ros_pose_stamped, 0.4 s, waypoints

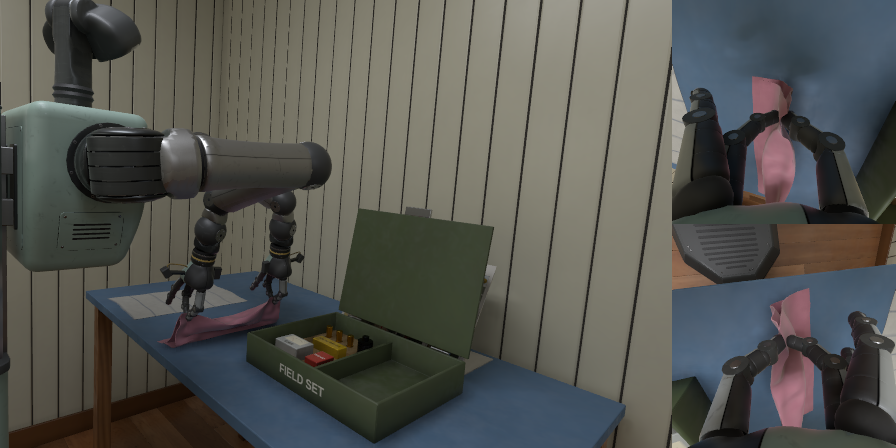R 342 89 889, -9 25 -97, 5 97 24, 0, tips 0 -6 145, 23 78 145, 0 10 145, -23 78 145. L 608 78 892, 11 23 -97, -2 -97 -23, 0, tips 0 5 145, 23 -86 142, 0 -11 146, -23 -87 141. Base. Camera -175 -929 1266, 71 70 -11, 70 -71 7
right_pose: {position: {x: 0.3419, y: 0.0888, z: 0.8894}, orientation: {x: -0.021, y: -0.991, z: -0.123, w: 0.047}}
right_gripper: {position: 0.0000}
right_thumb: {thumb_x: 0.0000, thumb_y: -0.0057, thumb_z: 0.1446}
right_index: {index_x: 0.0230, index_y: 0.0777, index_z: 0.1454}
right_middle: {middle_x: 0.0000, middle_y: 0.0096, middle_z: 0.1451}
right_ring: {ring_x: -0.0230, ring_y: 0.0779, ring_z: 0.1448}
left_pose: {position: {x: 0.6079, y: 0.0784, z: 0.8915}, orientation: {x: -0.992, y: 0.015, z: -0.054, w: 0.116}}
left_gripper: {position: 0.0000}
left_thumb: {thumb_x: 0.0000, thumb_y: 0.0051, thumb_z: 0.1447}
left_index: {index_x: 0.0230, index_y: -0.0857, index_z: 0.1421}
left_middle: {middle_x: 0.0000, middle_y: -0.0111, middle_z: 0.1465}
left_ring: {ring_x: -0.0230, ring_y: -0.0869, ring_z: 0.1414}
base: {forward: 0.0000, left: 0.0000, turn_left: 0.000}

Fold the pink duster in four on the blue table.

right_pose: {position: {x: 0.3417, y: 0.0558, z: 0.8481}, orientation: {x: -0.020, y: -0.991, z: -0.124, w: 0.046}}
right_thumb: {thumb_x: 0.0000, thumb_y: 0.0239, thumb_z: 0.1251}
right_index: {index_x: 0.0230, index_y: 0.0773, index_z: 0.1455}
right_middle: {middle_x: 0.0000, middle_y: -0.0312, middle_z: 0.1159}
right_ring: {ring_x: -0.0230, ring_y: 0.0776, ring_z: 0.1450}
left_pose: {position: {x: 0.6066, y: 0.0456, z: 0.8495}, orientation: {x: -0.992, y: 0.014, z: -0.054, w: 0.116}}
left_thumb: {thumb_x: 0.0000, thumb_y: -0.0237, thumb_z: 0.1247}
left_index: {index_x: 0.0230, index_y: -0.0883, index_z: 0.1398}
left_middle: {middle_x: 0.0000, middle_y: 0.0339, middle_z: 0.1137}
left_ring: {ring_x: -0.0230, ring_y: -0.0889, ring_z: 0.1399}
